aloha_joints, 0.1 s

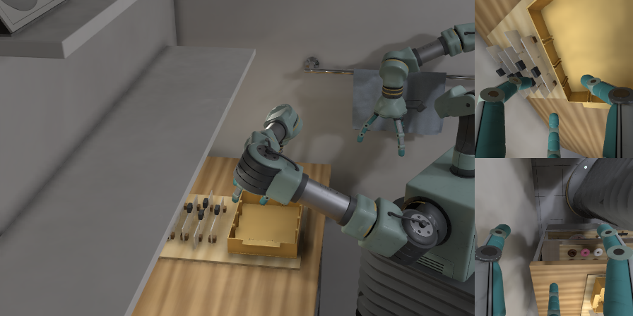R joints -18 144 27 121 -67 77 111, 370 -260 1021, 0 0 -100, 0 100 0, 142, tips 0 -82 147, 71 41 147, -71 41 147. L joints 122 35 -108 109 -127 113 -107, 526 222 1001, 34 29 -90, -68 -58 -45, 86, tips 0 56 147, 42 -24 147, -42 -24 147. Torso joints 250. Base. Camera -451 1290 1911, 60 -64 -48, -74 -67 -3
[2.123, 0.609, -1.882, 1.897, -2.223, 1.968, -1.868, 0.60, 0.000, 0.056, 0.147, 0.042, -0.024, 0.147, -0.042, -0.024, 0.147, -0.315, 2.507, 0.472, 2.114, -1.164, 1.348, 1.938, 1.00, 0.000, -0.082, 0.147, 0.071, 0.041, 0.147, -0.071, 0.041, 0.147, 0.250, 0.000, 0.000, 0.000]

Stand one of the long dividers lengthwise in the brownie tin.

[2.081, 0.686, -1.941, 1.833, -2.315, 1.805, -2.023, 0.47, 0.000, 0.048, 0.147, 0.032, -0.018, 0.147, -0.032, -0.018, 0.147, -0.317, 2.508, 0.472, 2.112, -1.164, 1.348, 1.937, 1.00, 0.000, -0.082, 0.147, 0.071, 0.041, 0.147, -0.071, 0.041, 0.147, 0.250, 0.000, 0.000, 0.000]
